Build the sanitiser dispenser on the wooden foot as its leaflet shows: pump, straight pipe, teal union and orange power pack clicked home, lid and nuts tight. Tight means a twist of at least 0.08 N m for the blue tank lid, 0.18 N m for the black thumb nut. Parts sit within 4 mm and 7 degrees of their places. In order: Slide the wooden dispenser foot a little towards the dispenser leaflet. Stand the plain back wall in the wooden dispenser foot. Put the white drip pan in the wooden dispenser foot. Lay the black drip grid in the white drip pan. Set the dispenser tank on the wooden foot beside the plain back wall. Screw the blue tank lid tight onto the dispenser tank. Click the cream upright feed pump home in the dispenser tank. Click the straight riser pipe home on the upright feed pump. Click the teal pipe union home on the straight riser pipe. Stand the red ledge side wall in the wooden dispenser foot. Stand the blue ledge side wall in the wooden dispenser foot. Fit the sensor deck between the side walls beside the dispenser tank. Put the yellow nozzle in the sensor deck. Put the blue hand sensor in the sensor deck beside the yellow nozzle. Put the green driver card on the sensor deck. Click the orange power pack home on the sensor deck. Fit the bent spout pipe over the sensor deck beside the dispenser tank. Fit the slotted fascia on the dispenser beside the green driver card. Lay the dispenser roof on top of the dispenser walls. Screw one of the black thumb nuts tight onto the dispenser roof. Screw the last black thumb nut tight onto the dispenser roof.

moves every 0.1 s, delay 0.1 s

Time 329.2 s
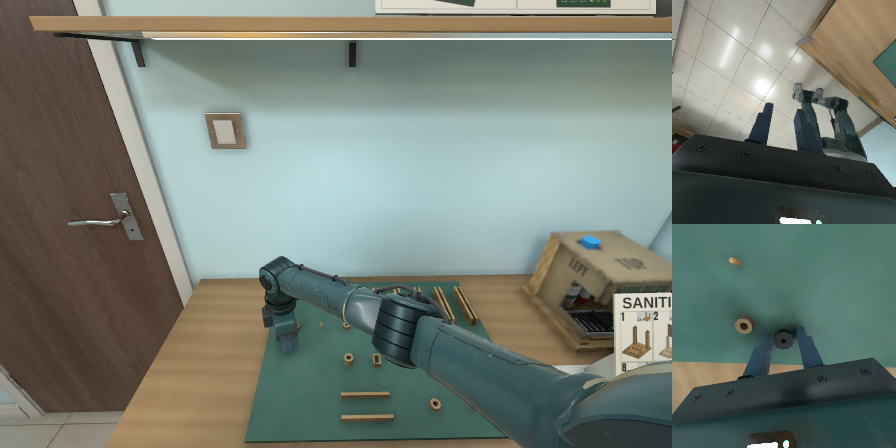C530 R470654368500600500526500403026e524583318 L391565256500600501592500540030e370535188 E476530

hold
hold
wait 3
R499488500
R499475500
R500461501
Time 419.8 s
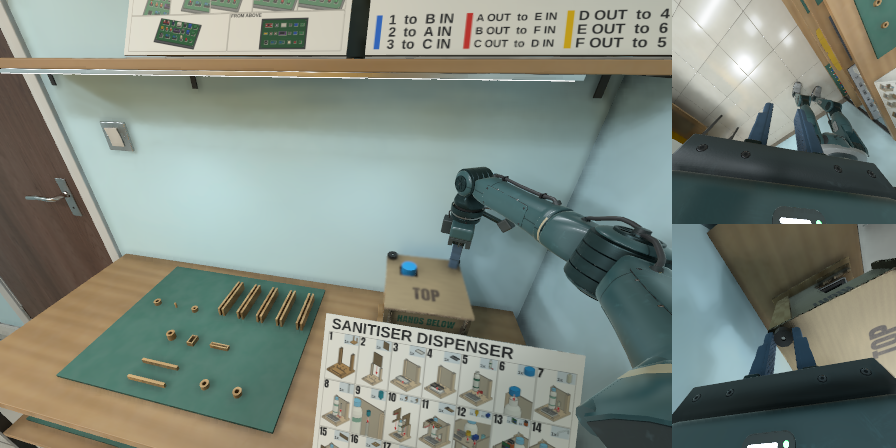C530 R575614396500600502455502411024e587558321 L391565256499600501592500540030e370535188 E476530

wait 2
R499500500500523500500
R499500500500546501500e500498501
R499500500500555501500
R499500499500556501500
R498500499500555501500
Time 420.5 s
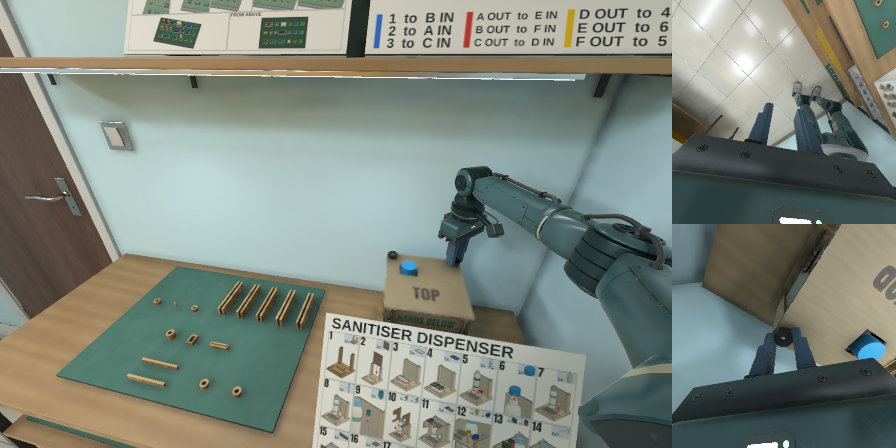C530 R575614396500600501404501474024e587558321 L391565256499600501592500540030e370535188 E476530

R498500499500553501500
R497500499500541501500
R497500499500527501500
R497500499501520501500
R497500499501519501500
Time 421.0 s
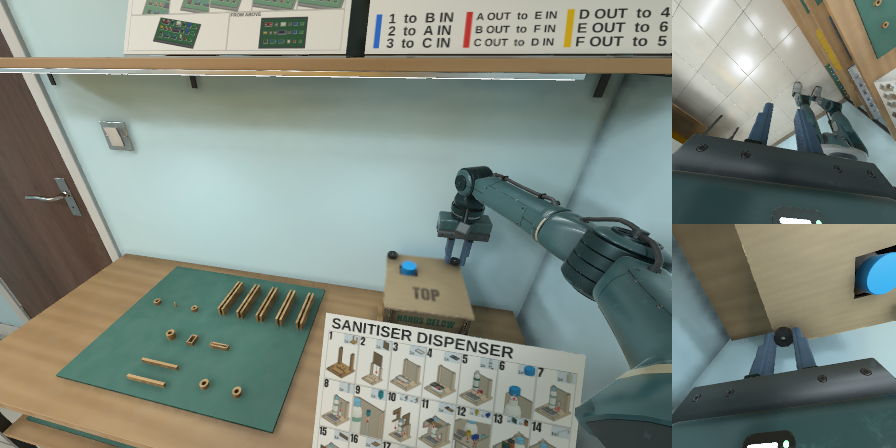C530 R575614396501600502405500531024e587559321 L391565256499600501592500540030e370535188 E476530

R497500499500519502500e501498500
R496500499500521502500
R496500499500534502500
R497500499500545502500
R497500499500542502500
